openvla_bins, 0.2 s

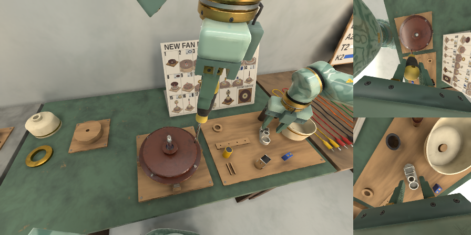R 351 36 531, 0 64 77, 92 30 -25, 39. L 50 -42 256, -4 63 77, 18 -76 63, 31. Base. Head 6 50. Camera 495, 0 -64 -77

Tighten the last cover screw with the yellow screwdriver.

128 128 128 128 128 128 89 124 114 138 129 77 66 50 128 128 128 128 128
